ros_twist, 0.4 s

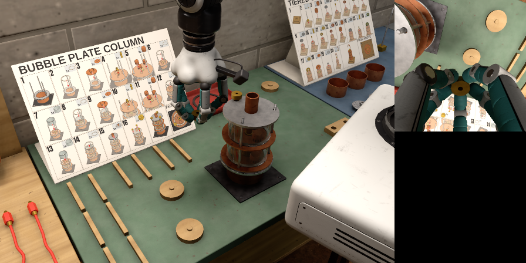R 461 31 231, 0 1 -100, 80 60 1, 21, tips 0 -18 146, 17 -6 146, 11 15 146, -11 15 147, -17 -6 146. Base. Camera 38 544 679, 51 -62 -60, -77 -64 0

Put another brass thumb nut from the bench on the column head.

twist: {linear: {x: -0.103, y: -0.182, z: 0.074}, angular: {x: -0.01, y: 0.00, z: 1.46}}
gripper: {position: 0.006}
thumb: {thumb_x: 0.000, thumb_y: 0.000, thumb_z: 0.000}
index: {index_x: 0.000, index_y: 0.000, index_z: 0.000}
middle: {middle_x: 0.000, middle_y: 0.000, middle_z: 0.000}
ring: {ring_x: 0.000, ring_y: 0.000, ring_z: 0.000}
little: {little_x: 0.000, little_y: 0.000, little_z: 0.000}
cmd_vel: {linear: {x: 0.000, y: 0.000}, angular: {z: 0.000}}
